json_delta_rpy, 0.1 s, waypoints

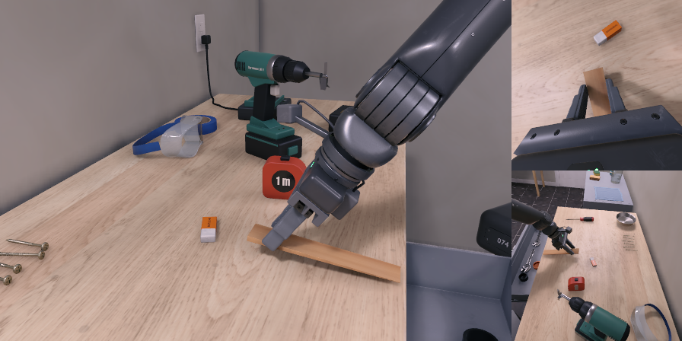R 666 -49 946, 42 -42 -81, -71 -70 0, 35. Camera 928 396 1244, -43 -82 -38, -89 46 -1

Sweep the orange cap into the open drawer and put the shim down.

{"arm": {"position": {"x": 13.9, "y": -17.5, "z": -14.8}, "rotation": {"roll": 3.6, "pitch": 3.6, "yaw": 0.1}, "grip": 0.23}}
